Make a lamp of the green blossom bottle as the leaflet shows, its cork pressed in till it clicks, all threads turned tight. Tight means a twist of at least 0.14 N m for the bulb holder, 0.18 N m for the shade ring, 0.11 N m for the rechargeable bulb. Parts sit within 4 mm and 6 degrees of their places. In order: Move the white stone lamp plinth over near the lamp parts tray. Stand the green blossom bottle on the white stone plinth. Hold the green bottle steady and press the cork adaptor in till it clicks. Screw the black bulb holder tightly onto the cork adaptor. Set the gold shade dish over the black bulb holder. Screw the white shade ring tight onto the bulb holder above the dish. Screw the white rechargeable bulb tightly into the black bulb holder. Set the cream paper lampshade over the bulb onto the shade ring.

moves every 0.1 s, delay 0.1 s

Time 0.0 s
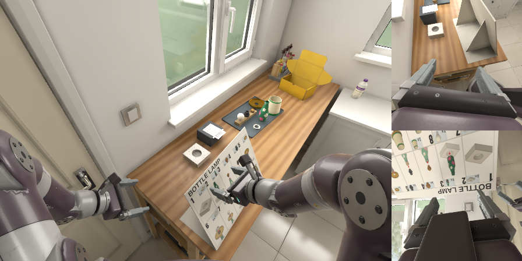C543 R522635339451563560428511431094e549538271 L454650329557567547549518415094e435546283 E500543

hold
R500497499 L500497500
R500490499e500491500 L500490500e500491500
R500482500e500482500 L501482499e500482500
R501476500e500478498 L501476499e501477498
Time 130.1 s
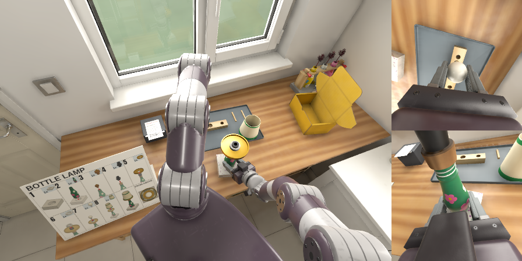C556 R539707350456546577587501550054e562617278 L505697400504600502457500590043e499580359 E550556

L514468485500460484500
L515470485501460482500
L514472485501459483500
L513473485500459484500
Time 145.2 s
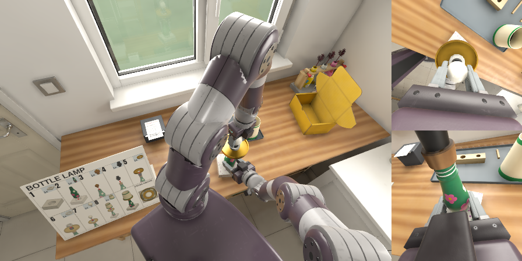C556 R539707351456547577587500550054e562617279 L540663348500600500592500539042e520544322 E550556

L500499498500550500500
L499499499500549500500
L499499499500543500500
L500499498500534500500
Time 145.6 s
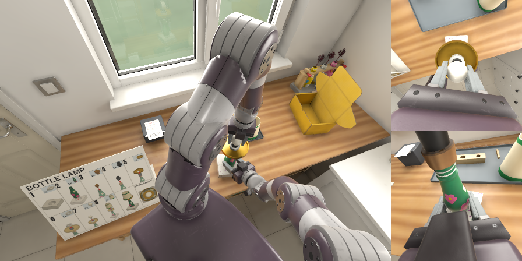C556 R539707351456547577587500550054e562617279 L540663348500600500595500468042e519544323 E550556

L500499498500520500500
hold
hold
hold
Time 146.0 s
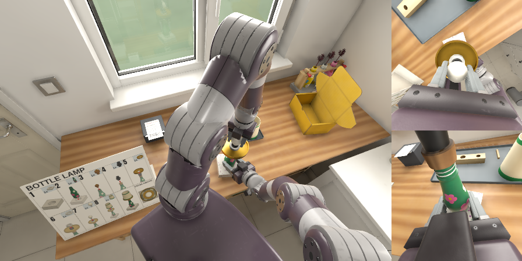C556 R539707351456547577587501550054e562617279 L540663348500600500588499452042e519544323 E550556

L500499498500500500511
hold
hold
hold
L499499499501492500500
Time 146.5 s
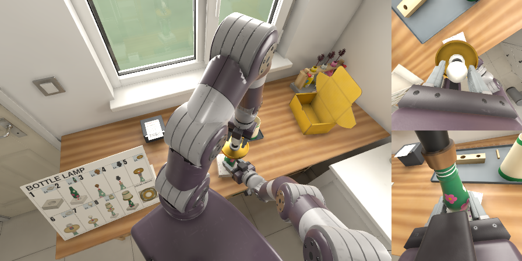C556 R539707351456546577587501550054e562617279 L540663348500600499588499452053e519544323 E550556

L499499499500478500500
L500499498500464500500
L500499498500454500500
L500499498500449500500
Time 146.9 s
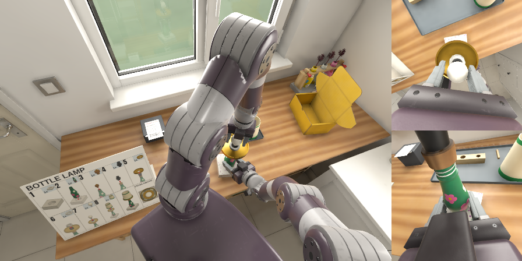C556 R539707351456546577587501550054e562617279 L540663348500600500600500490053e519544322 E550556

L500499499500447500500
L500499499500447500500
L500499498500447500500
L500499498500447500500
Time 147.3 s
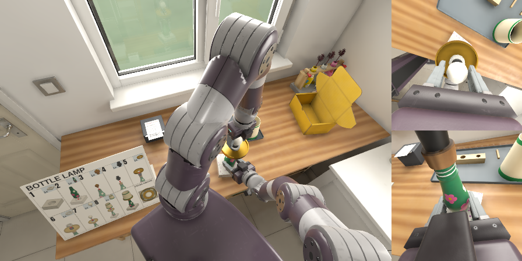C556 R539707351456546577587501550054e562617279 L540663348500600500569500573053e519544322 E550556

L500499499500447500500
L500499499500452500500
L500499498499459500500
L500499498500472500500
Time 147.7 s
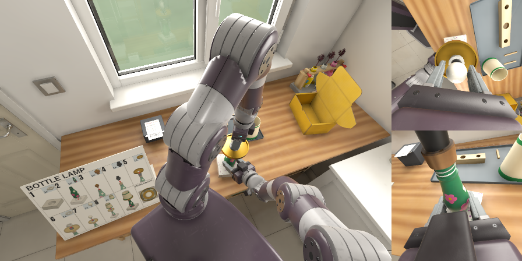C556 R539707351456546577587501550054e562617279 L540663348500600500510500599053e519544322 E550556

L500499498500488500500
L500499498500497500486
hold
hold
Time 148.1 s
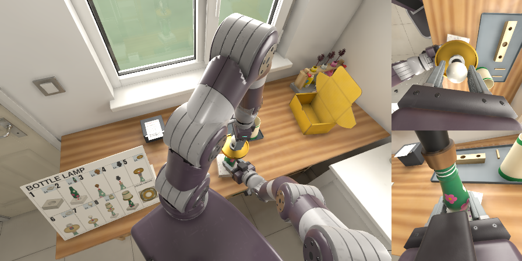C556 R539707351456546577587500550054e562617279 L540663348500600500492500600043e519544322 E550556

hold
hold
L500499499500501500495
hold
hold
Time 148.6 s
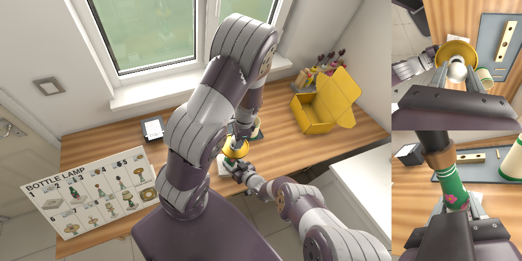C556 R539707351456547577587501550054e562617279 L540663348500600500492500600043e519544322 E550556

L500499498500512500500
L500499498501525500500
L500499498501529500500
L500499498500529500500
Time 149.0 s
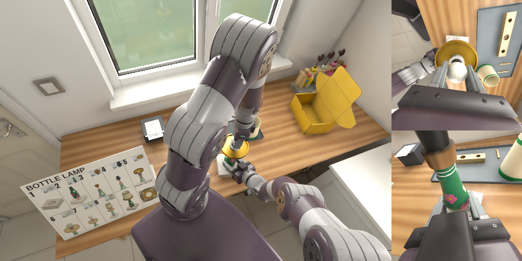C556 R539707351456546577587501550054e562617279 L540663348500600500517500599043e519544322 E550556

L499499499500530500500
L499499499500530500500
L500499498500530500500
L500499498500528500500
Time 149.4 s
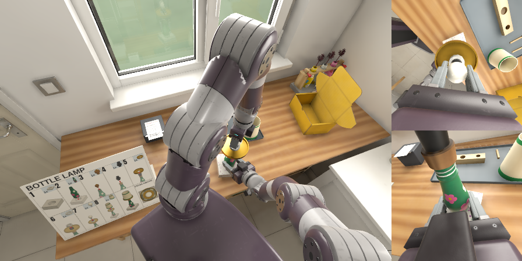C556 R539707351456547577587500549054e562617279 L540663348500600500563500578043e519544322 E550556

L500499498500521500500
R499499498500499500500 L500499498500495500500
hold
R500499499
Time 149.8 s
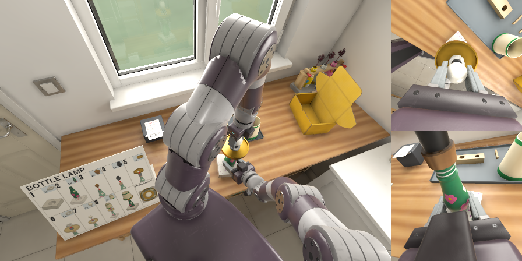C556 R539707351455546577587501550053e562617278 L540663348500600500567500574043e519544322 E550556

hold
hold
L500499499500512500500
L500499499500525500500
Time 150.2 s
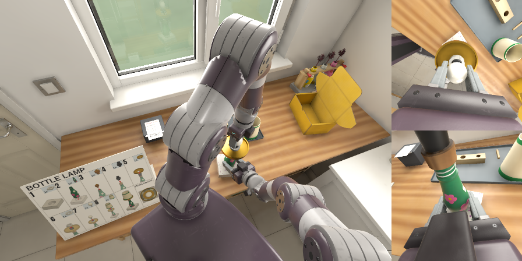C556 R539707351456546577587501549053e562617279 L540663348500600499572500570043e519545322 E550556

L500499498501532499500
L500499498501536499500
L500499498500536500500
L500499499500532500500
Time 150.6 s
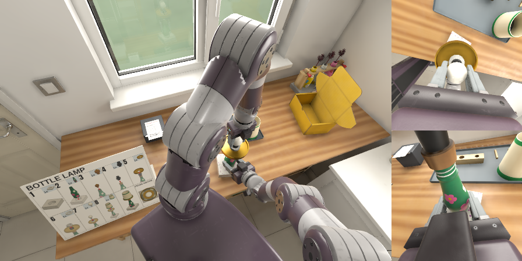C556 R539707351457547578588500548053e562617279 L540663348501600499596499528043e519545322 E550556

L500499498500520500500
hold
L499499498
hold
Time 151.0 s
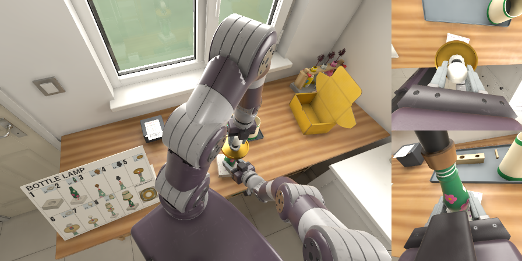C556 R539707351456546577587500549053e562617279 L540663348501600499599499511042e519545322 E550556

hold
hold
L499499498500500501515
hold
